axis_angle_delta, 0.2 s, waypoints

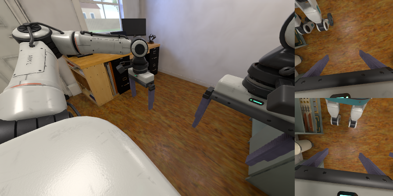R 371 36 204, 0 0 -100, 0 100 0, 128. L 369 384 123, 0 0 -100, 0 100 0, 128. Base. Head 48 39. Camera 127 64 465, 51 58 -63, 75 -66 0

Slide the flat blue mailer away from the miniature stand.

right position: 0.0 0.0 0.0
left position: 0.0 -0.1 0.0
base: 0.0 0.0 -3.1
